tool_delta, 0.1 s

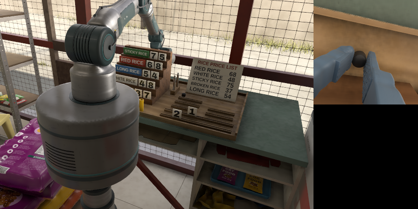R 20 554 1462, 4 100 -8, 88 -8 -47, 20. Base. Camera 594, 2 45 89, 100 -5 0

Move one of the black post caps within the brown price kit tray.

R498503456500500500494 B500500500
